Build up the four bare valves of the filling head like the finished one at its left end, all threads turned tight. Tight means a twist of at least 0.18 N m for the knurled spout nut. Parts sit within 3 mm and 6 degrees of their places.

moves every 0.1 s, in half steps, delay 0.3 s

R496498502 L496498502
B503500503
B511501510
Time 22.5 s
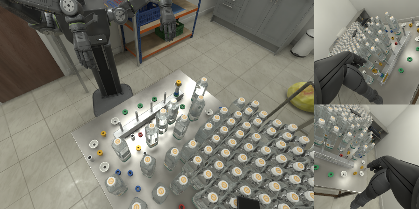C556 R427617392500600500529500404081t513490603i518589604m503590605r489590602l476588586e345561423 L512609433500600500471500596081t513510603i518411604m503410605r489410602l476412586e508588528

B522502520
B533503530
R503504492 B543503539
B550504546
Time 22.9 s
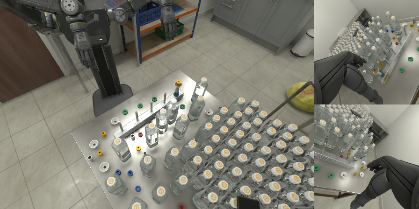C556 R430616391500600500531500405081t513490603i518589604m503590605r489590602l476588586e346561421 L513609434500600500469500595081t513510603i518411604m503410605r489410602l476412586e509588527

L500500496 B555506551
B558507554
B559506555
B557506553
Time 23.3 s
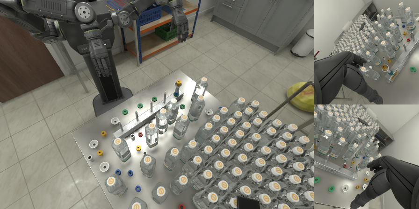C556 R450617379500600500541500409081t513490603i518589604m503590605r489590602l476588586e362561402 L528609431500600500459500591081t513510603i518411604m503410605r489410602l476412586e512588524

B553505549
B547505543
B539503536
B529502527
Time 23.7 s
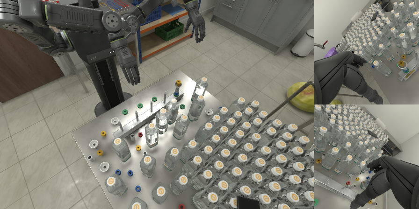C556 R479617368500600500555500416081t513490603i518589604m503590605r489590602l476588586e388561377 L548609432500600500445500584081t513510603i518411604m503410605r489410602l476412586e517588522

B518501517
hold
hold
hold
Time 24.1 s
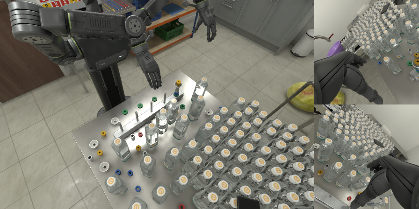C556 R497617364500600500562500422081t513490603i518589604m503590605r489590602l476588586e408561363 L559609433500600500438500578081t513510603i518411604m503410605r489410602l476412586e521588520

hold
hold
hold
hold
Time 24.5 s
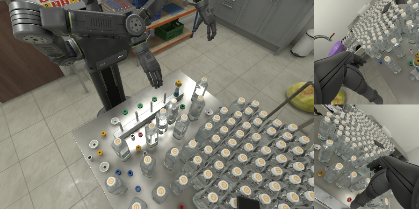C556 R498616364500600500563500422081t513490603i518589604m503590605r489590602l476588586e410561361 L560609435500600500437500578081t513510603i518411604m503410605r489410602l476412586e521588520

hold
hold
Rm500499500
Ri498500500m500484499r500491501l500498501
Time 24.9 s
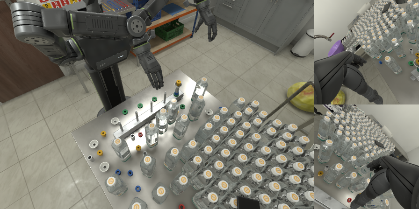C556 R499617364500600500563500422081t513490603i518589604m503590605r489590602l476588586e410561361 L560609434500600500437500578081t513510603i518411604m503410605r489410602l476412586e521588520

Ri496500500m500463488r500464495l502480506
Ri496500500m501453468r502446473l505455497
Ri497500500m502464463r502456456l506448473
Rm501484473l504467460
